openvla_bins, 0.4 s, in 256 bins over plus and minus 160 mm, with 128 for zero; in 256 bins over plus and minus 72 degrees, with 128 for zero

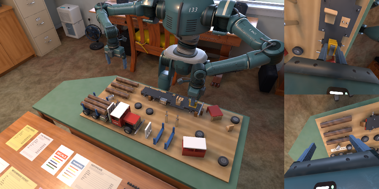R -155 -187 1154, 6 72 69, 87 30 -39, 110. L 281 40 1026, 6 72 70, 48 -63 61, 25. Base. Camera 845, -6 -72 -69

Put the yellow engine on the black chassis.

128 128 128 128 128 128 255 129 133 133 128 128 128 30 128 128 128
